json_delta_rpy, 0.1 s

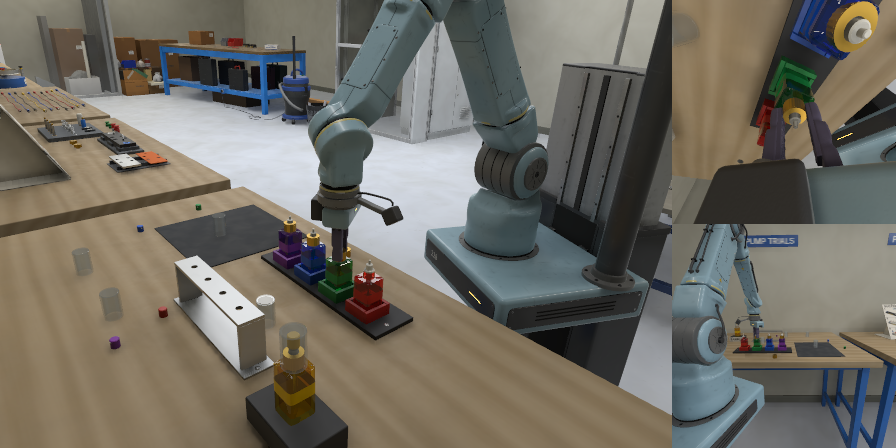R 457 136 94, 0 0 -100, -48 -87 1, 22. Base. Camera 637 818 448, -23 -89 -40, -97 24 2

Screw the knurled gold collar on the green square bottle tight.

{"arm": {"position": {"x": 1.3, "y": -1.7, "z": 0.4}, "rotation": {"roll": 0.2, "pitch": -0.1, "yaw": -12.9}, "grip": 0.17}}
